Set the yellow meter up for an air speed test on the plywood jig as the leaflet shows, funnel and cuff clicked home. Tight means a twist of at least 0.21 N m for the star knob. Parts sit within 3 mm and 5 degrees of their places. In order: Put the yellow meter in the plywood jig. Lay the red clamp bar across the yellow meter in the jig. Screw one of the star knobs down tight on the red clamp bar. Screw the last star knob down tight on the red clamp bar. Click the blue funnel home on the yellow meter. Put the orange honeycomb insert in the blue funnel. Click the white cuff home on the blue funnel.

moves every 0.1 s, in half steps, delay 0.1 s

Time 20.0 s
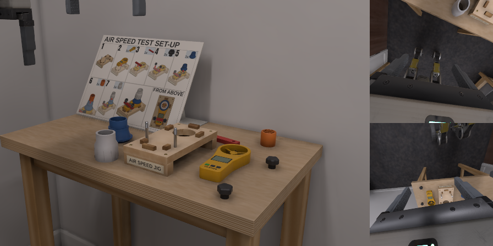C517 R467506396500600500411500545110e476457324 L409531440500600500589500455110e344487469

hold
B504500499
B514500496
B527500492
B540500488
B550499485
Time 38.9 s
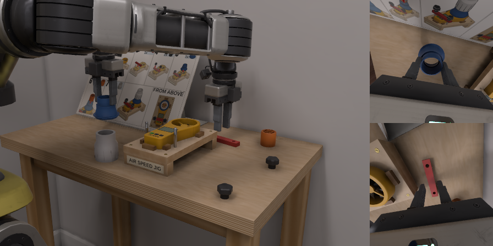C517 R524586504500600500566500575030e518517433 L439572524500600500583500445049e368508530

hold
hold
hold
hold
R500514500
R498530500
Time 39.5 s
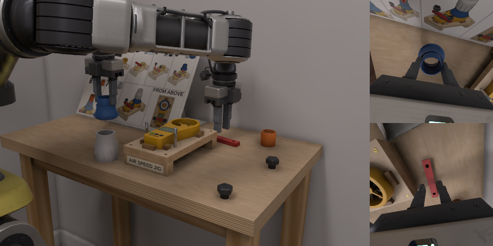C517 R525586504500600500566500575030e518517433 L439573524500600500583500445049e368508530

R498538500
R500536500
R500522500
R500508500500500500470
R500500500
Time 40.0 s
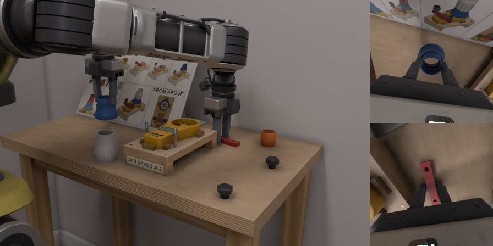C517 R524594504500600500566500575030e516521434 L439573524500600500583500445049e368508530

hold
hold
R500498500
R500484500
R500464500
R494432496
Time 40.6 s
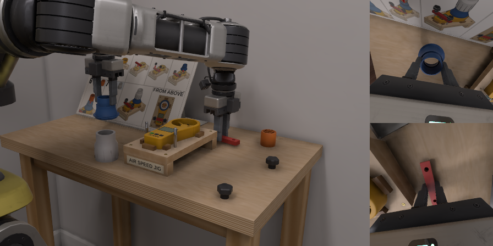C517 R524592504500600500566500575019e517521434 L439573524500600500583500445049e368508530

R486410486500498500500
R463412465500496502500
R438430442498494502500
R420454425498492500500e528468439 Le502500500
R413470419500492500500
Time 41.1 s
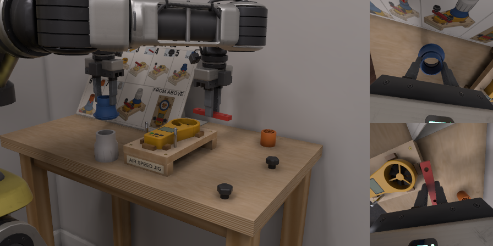C517 R515572495500600500564500577019e523511425 L439573524500600500583500445049e368508530

R409480415500492502500
R409482415498492502500
R413482419498492502500
R418486425498492500500
R438498442498494500500
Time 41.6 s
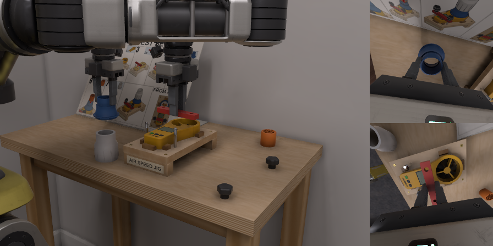C517 R491566473500600501558499582019e527507411 L439573524500600500583500445049e368508530

R459508463498496502500
R479514481 L500500500
R492512494
R498506500
hold
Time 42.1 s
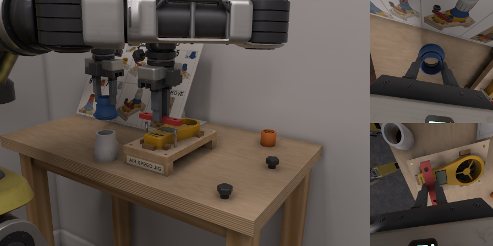C517 R484568466499600500556501583019e528508409 L439573524500600500583500445049e368508530

hold
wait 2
R500504502
R500506502502500498500
R502510502e500496502
R500514500500500500500
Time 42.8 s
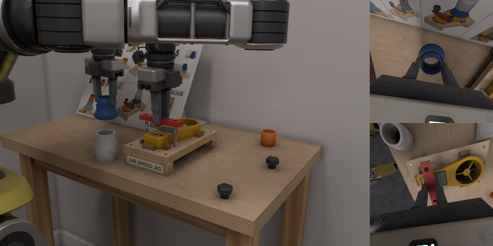C517 R484569466500600501556499583019e528509409 L439573524500600500583500445049e368508530

R500520500
R500526500
R500524500
R500516500
R500508500
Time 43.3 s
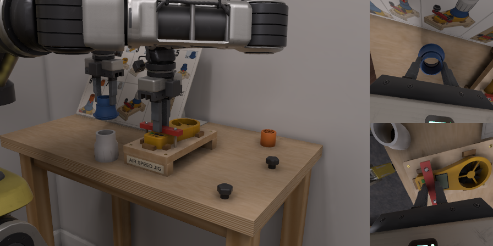C517 R484574466500600500556500583019e528510410 L439573524500600500583500445049e368509530

hold
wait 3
R500502500500500500517
hold
hold
hold
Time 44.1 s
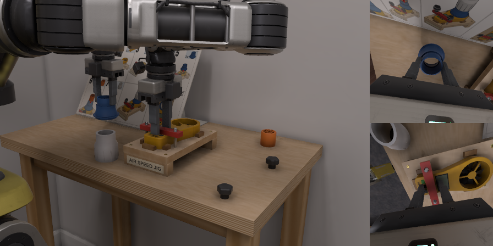C517 R484575466500600500556500583036e528511410 L439573524500600500583500445049e368509530

R500490500
R502472500
R522456499500494500500
R558450494500482500500
R592466489500472500500
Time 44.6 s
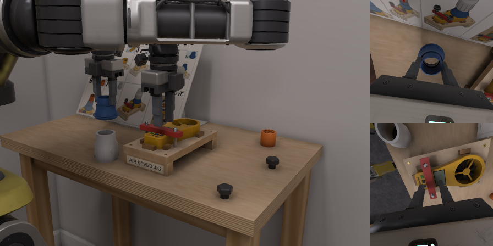C517 R487569466500600500553500585036e528508408 L439573524500600500583500445049e368509530

R615498486500466500500
R627520486500462500519
R631530486500460500500
R631530486500460498500e499506466
R629530486500460498500e499504478
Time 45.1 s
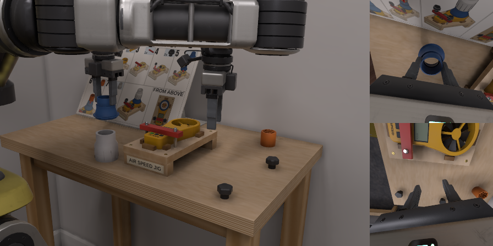C517 R519570463499600500523500597055e529508392 L439573524500600500583500445049e368509530

R627530486500462498500e500502494
R622536488500464500500
R598542491500470498500
R560548494500480498500
R526540499500490498500
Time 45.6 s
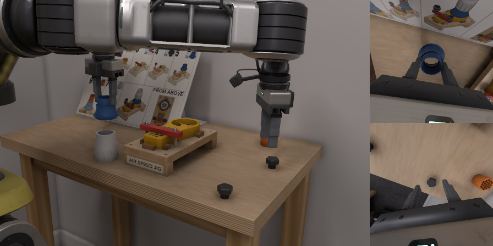C517 R549580459500600500493500600055e529510391 L439573524500600500583500445049e368509530

R508526500
R500512500
R500504502
hold
hold
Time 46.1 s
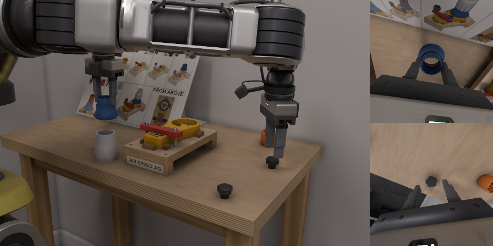C517 R551585459500600500490500599055e529512392 L439573524500600500583500445049e368509530

hold
R498500500
hold
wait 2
R500516500
R500530500
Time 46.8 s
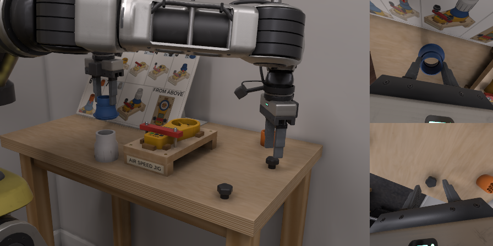C517 R551585459500600500490500599055e529513392 L439573524500600500583500445049e368509530

R500538500
R500536500
R498522498
R500508498500500500460
R500500500500500500460
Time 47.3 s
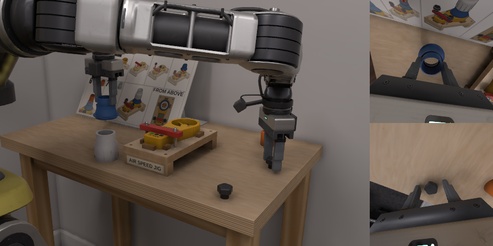C517 R550593459500600500490500599055e529515394 L439573524500600500583500445049e368509530

R500500500500500500460
R500500500500500500490
R500496500500500500490
R498482500500500500490
R492462502500496500500
R468440507500480500500
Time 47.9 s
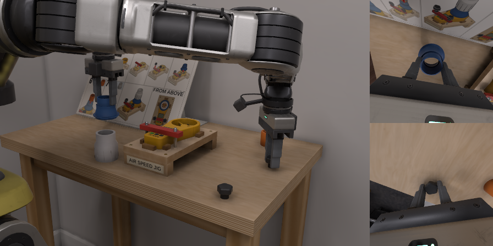C517 R550591459500600500490500599030e529515393 L439573524500600500583500445049e368509530

R440428510500460502500
R407438515500440500500
R387454520500426500500
R377462522500420500500e501484518
R375464522498418502500e501486532
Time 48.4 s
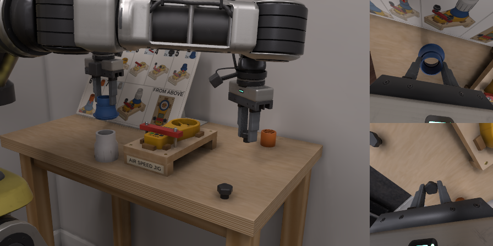C517 R532576462501600501450500587030e529510391 L439573524500600500583500445049e368509530

R375464522500418502500e501486542
R375466522500418502500e496486554
R375464522500420500500
R375466522500420500500
R381472520500422502500
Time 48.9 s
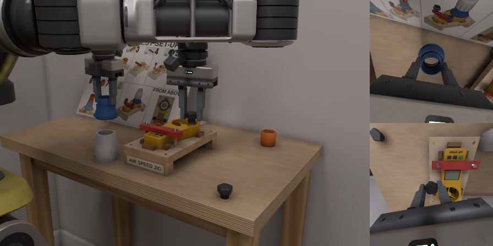C517 R499566468500600500404500529030e529506403 L439573524500600500583500445049e368509530

R393482516500430502500
R426504514500452500500
R458524509500472500500
R482526503
R496518500
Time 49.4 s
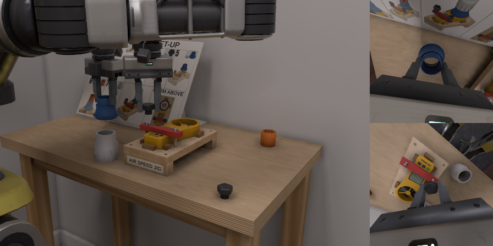C517 R475565472500600500403500476030e525506420 L439573524500600500583500445049e368509530

R500508500
R500502500500500500500
R500500500
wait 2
R502502500
R502506500
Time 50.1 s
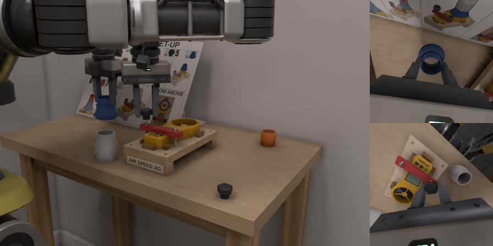C517 R475567472500600500403500475030e525507420 L439573524500600500583500445049e368509530

R502510500
R500510500
R500510500
R500510500
hold
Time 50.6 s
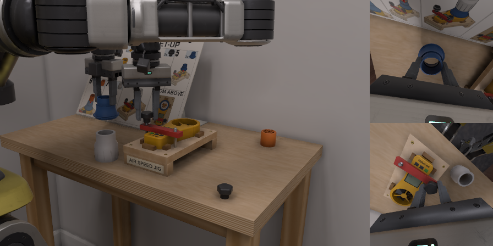C517 R475569472500600500403500475030e525508420 L439573524500600500583500445049e368509530

R502506500500508500500
R502506500500546500500e500494502
R502506500500590500500
R502506500498610500500
R502506500500614500500
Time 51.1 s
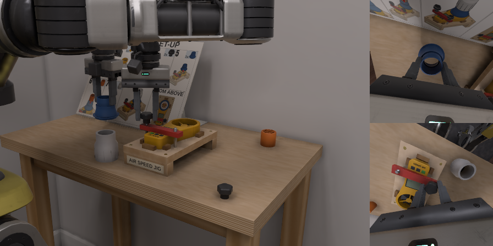C517 R475570472500600500400500507030e525508420 L439573524500600500583500445049e368509530

R502506500500616500500
R502506500498616500500
R502506500500616500500
R502506500500616500500e500500500
R502506500498616500500
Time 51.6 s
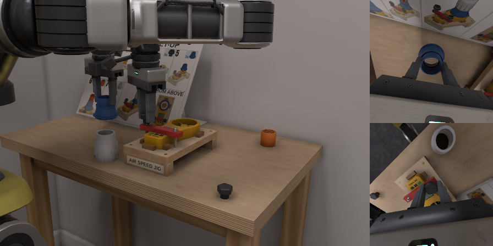C517 R475570472500600500447500584030e525510420 L439572523500600500583500445049e368509530

R502506500500616500500
R502506500500616502500
R502506500500616502500
R502506500500616500500
R502506500500616500500e500502500
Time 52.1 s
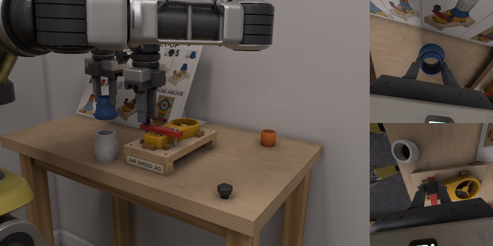C517 R475570472500600500556500583030e525510420 L439573524500600500583500445049e368509530

R502506500500616500500
R502506500500616500500
R502506500500616500500
R502506500500616500500
R502506500500616500500e502504496
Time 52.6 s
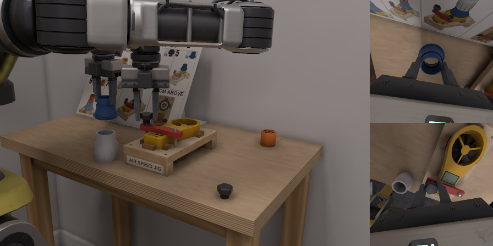C517 R475570472500600500600500493030e524512420 L439573524500600500583500445049e368509530

R502506500500616500500
R502506500500616500500
R502506500500616500500
R502506500500616500500e500502500
R502506500500616500500
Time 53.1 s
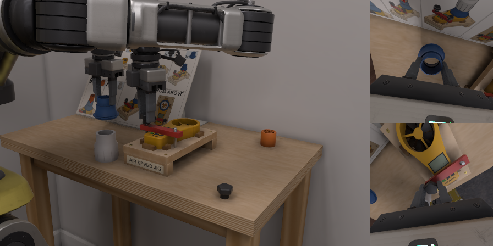C517 R475570472500600500544500410030e524513420 L439573524500600500583500445049e368509530

R502506500500616500500
R502506500500610500500
R502506500500570500500
R502506500500528500500
hold
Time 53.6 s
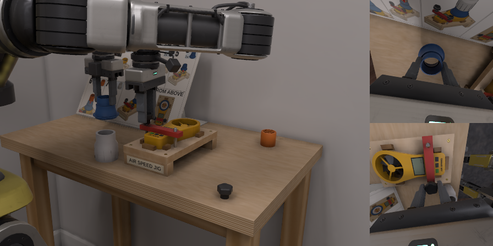C517 R475570472500600500455500411030e524514420 L439572523500600500583500445049e368509530

hold
R500500500
hold
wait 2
R500500500500500500510
hold
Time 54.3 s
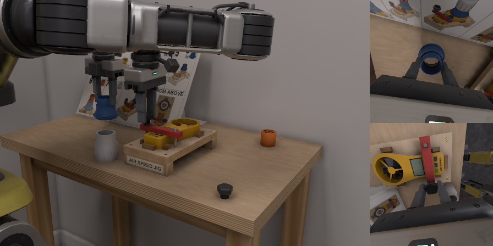C517 R475570472500600500453500412030e524514420 L439573524500600500583500445049e368509530

hold
hold
R500500500500496500500
R500500500500460500500
R502500500500416500500
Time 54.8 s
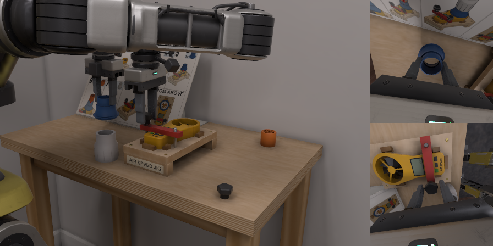C517 R475570472500600500457500410040e524514420 L439573524500600500583500445049e368509530

R500500500500390500500
R500500500500382500500
R500500500500380500500e504492496
R500502500500382500500
R500502500500382500500
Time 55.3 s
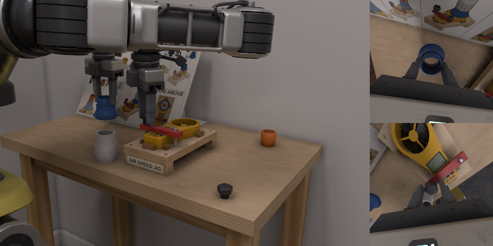C517 R475570472500600500554500416040e524513420 L439573524500600500583500445049e368509530

R500500500500382502500
R500500500502382502500e500494498
R500500500502382500500
R500500500500382500500
R500500500500382500500
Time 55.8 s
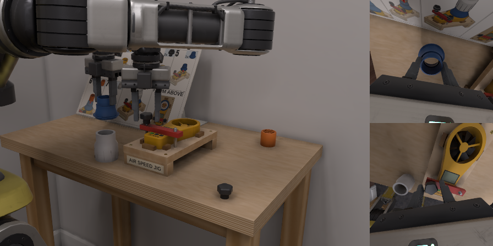C517 R475570472500600500600500508040e525512420 L439572524500600500583500445049e368509530

R500500500500380500500e500490502
R500500500502380500500
R500500500502382500500
R500500500500382500500
R500500500500382500500
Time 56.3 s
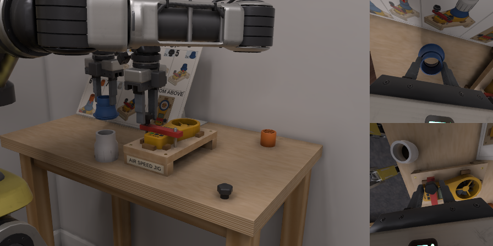C517 R475570472500600500539500592040e525511420 L439573524500600500583500445049e368509530

R500500500500382500500
R500500500500382500500e500490502
R500500500500382500500
R500500500500382500500
R500498500500382500500
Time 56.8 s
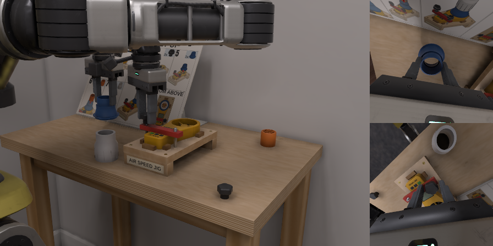C517 R475570472500600500437500577040e525510420 L439573524500600500583500445049e368509530

R500500500500382500500
R500500500500380500500e502494498
R500500500500380500500
R500500500502384500500
R500502500500422500500
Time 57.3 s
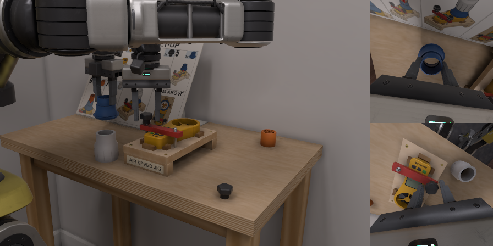C517 R475570472500600500402500480040e525509420 L439572524500600500583500445049e368509530

R500500500500468500460
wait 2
R502500500500500500500
R502500500500502500500
R500500500500540500500
R500500500500586500500e500498500
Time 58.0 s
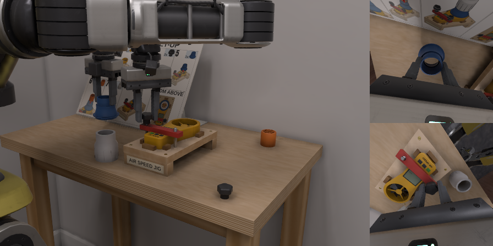C517 R475570472500600500410500457030e525509420 L439573524500600500583500445049e368509530

R502500500500612500500
R502500500500618500500
R502500500500618500500
R502500500500618500500e500498500
R502500500500620500500
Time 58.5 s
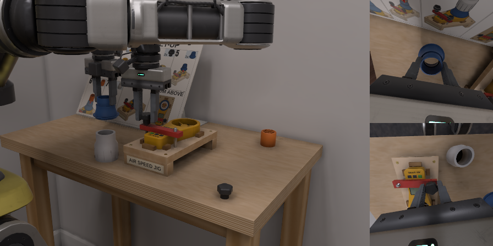C517 R475570472500600500412500547030e525510420 L439573524500600500583500445049e368509530

R502500500500620500500
R502500500498620500500
R502500500498618500500
R502500500500618500500
R502500500500620500500e500498500
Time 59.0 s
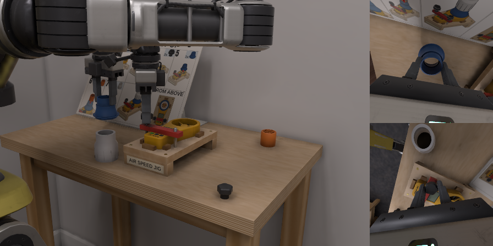C517 R475570472500600500501500600030e525511420 L439572524500600500583500445049e368509530

R502500498498620500500
R502500498500618500500
R502500498500618502500
R502500498498620502500
R502500498500620502500
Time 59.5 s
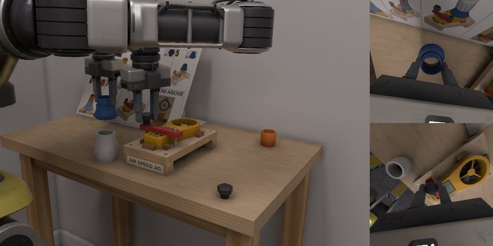C517 R475570472500600500589500545030e525511420 L439573524500600500583500445049e368509530

R502500498500618502500
R502500498498618502500e500502498
R500500498500620502500
R500500498500620502500
R500500498500618502500
